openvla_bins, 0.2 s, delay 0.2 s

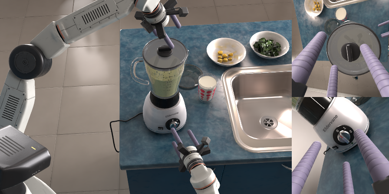R 131 154 1491, -31 -60 74, 95 -28 17, 74. L 79 -215 1297, 37 36 85, 17 88 -44, 76. Camera 2263, -4 -62 -78

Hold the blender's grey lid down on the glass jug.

128 128 128 128 128 128 163 128 128 128 128 128 128 168
